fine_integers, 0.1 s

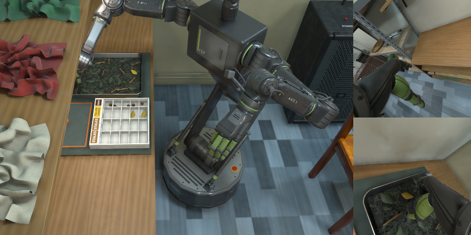R 498 -487 46, 0 -2 -100, -12 -99 2, 17, tips 17 24 106, 17 70 108, 6 43 74, -10 41 66, -22 39 59. L 462 375 385, 0 0 -100, -100 0 0, 96, tips 15 12 123, 21 -106 124, 4 -106 125, -13 -107 122, -28 -104 102. Base. Camera 1019 697 1231, -47 -44 -77, -72 69 5
49786,-48675,4596,31141,-1891,48,1692,1691,2440,10649,1721,6955,10817,595,4310,7438,-968,4075,6558,-2181,3918,5918,46242,37482,38471,22211,-22198,-35,9600,1507,1198,12309,2108,-10566,12424,399,-10620,12530,-1253,-10689,12155,-2814,-10438,10222,0,0,0

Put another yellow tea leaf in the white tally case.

50389,-49077,3337,31201,-101,39,1703,1735,2440,10654,1768,6911,10817,596,4311,7448,-1046,4078,6487,-2165,3911,5916,46261,37486,38457,22203,-22188,-25,9600,1507,1198,12309,2108,-10566,12424,399,-10620,12530,-1253,-10689,12155,-2814,-10438,10222,3,20,-1
